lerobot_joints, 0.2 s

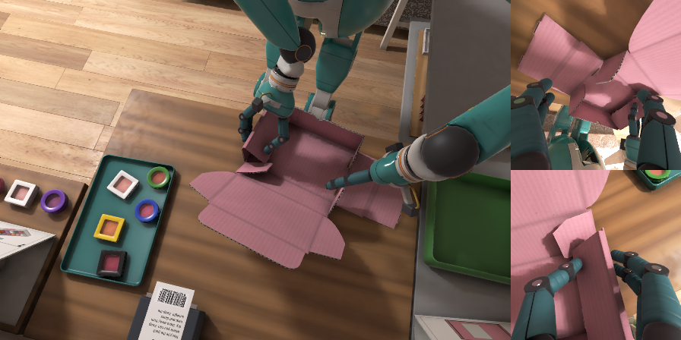R joints 132 11 -121 102 -111 58 50, 468 57 51, 56 -8 -82, -18 -98 -4, 40, tips 0 -29 146, 12 28 146, -12 29 147. L joints 86 83 -72 96 -68 74 -22, 483 303 124, -6 -30 -95, 63 -75 19, 124, tips 0 71 146, 12 -70 146, -12 -70 147. Torso joints 442. Base. Camera 822 241 817, -34 -19 -92, -46 89 -1
{"right_j1.pos": 131.8, "right_j2.pos": 11.4, "right_j3.pos": -121.0, "right_j4.pos": 102.2, "right_j5.pos": -111.4, "right_j6.pos": 58.2, "right_j7.pos": 50.2, "right_grip.pos": 32, "right_thumb_x.pos": 0.0, "right_thumb_y.pos": -29.1, "right_thumb_z.pos": 146.0, "right_index_x.pos": 11.5, "right_index_y.pos": 28.3, "right_index_z.pos": 146.3, "right_middle_x.pos": -11.5, "right_middle_y.pos": 28.6, "right_middle_z.pos": 146.9, "left_j1.pos": 86.0, "left_j2.pos": 83.2, "left_j3.pos": -72.3, "left_j4.pos": 96.3, "left_j5.pos": -67.7, "left_j6.pos": 74.0, "left_j7.pos": -22.0, "left_grip.pos": 98, "left_thumb_x.pos": 0.0, "left_thumb_y.pos": 71.1, "left_thumb_z.pos": 145.8, "left_index_x.pos": 11.5, "left_index_y.pos": -70.1, "left_index_z.pos": 146.5, "left_middle_x.pos": -11.5, "left_middle_y.pos": -70.2, "left_middle_z.pos": 146.6, "t1.pos": 441.8, "forward.pos": 0.0, "left.pos": 0.0, "turn_left.pos": 0.0}

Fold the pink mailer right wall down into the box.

{"right_j1.pos": 131.5, "right_j2.pos": 11.3, "right_j3.pos": -121.2, "right_j4.pos": 101.9, "right_j5.pos": -111.4, "right_j6.pos": 58.0, "right_j7.pos": 50.1, "right_grip.pos": 32, "right_thumb_x.pos": 0.0, "right_thumb_y.pos": -28.4, "right_thumb_z.pos": 146.1, "right_index_x.pos": 11.5, "right_index_y.pos": 28.4, "right_index_z.pos": 146.2, "right_middle_x.pos": -11.5, "right_middle_y.pos": 27.6, "right_middle_z.pos": 145.9, "left_j1.pos": 89.9, "left_j2.pos": 77.4, "left_j3.pos": -73.6, "left_j4.pos": 95.2, "left_j5.pos": -75.8, "left_j6.pos": 79.2, "left_j7.pos": -31.3, "left_grip.pos": 88, "left_thumb_x.pos": 0.0, "left_thumb_y.pos": 69.3, "left_thumb_z.pos": 144.8, "left_index_x.pos": 11.5, "left_index_y.pos": -58.1, "left_index_z.pos": 146.5, "left_middle_x.pos": -11.5, "left_middle_y.pos": -58.2, "left_middle_z.pos": 146.6, "t1.pos": 442.4, "forward.pos": 0.0, "left.pos": 0.0, "turn_left.pos": 0.0}
